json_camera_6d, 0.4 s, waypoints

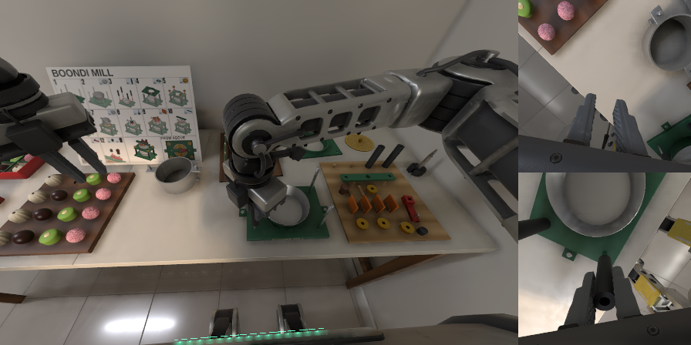R -9 80 369, 1 65 76, 67 56 -49, 19. L -307 -2 311, 0 65 76, 79 -46 40, 22. Base. Camera 1294, 0 -66 -75
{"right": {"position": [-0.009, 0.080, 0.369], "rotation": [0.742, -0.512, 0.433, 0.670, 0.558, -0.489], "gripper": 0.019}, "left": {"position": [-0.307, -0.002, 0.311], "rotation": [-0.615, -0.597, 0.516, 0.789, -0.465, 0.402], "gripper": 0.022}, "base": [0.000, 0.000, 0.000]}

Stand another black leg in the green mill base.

{"right": {"position": [-0.009, 0.108, 0.401], "rotation": [0.742, -0.512, 0.433, 0.671, 0.559, -0.487], "gripper": 0.033}, "left": {"position": [-0.306, -0.003, 0.311], "rotation": [-0.615, -0.597, 0.516, 0.789, -0.464, 0.403], "gripper": 0.022}, "base": [0.000, 0.000, 0.000]}
